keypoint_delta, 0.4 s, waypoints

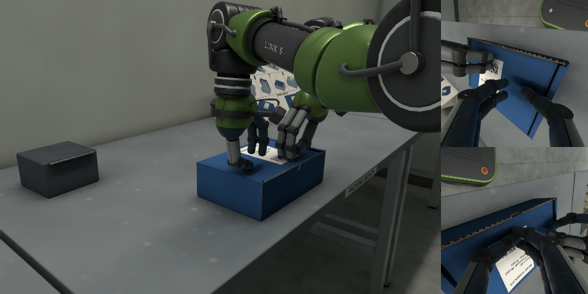R 140 232 697, -43 83 -36, -62 -56 -55, 0, tips 0 1 143, 12 5 146, -12 6 147. L 61 220 646, 30 83 47, -45 56 -69, 18, tips 0 18 145, 12 -18 147, -12 -18 147. Base. Camera 317, 0 30 95, 100 -1 0

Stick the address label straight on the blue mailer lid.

R510479506504503500499498495t500496500i500500499m500498498 L493481493489514481513482520t500525502i500492500m500492500 B500500500
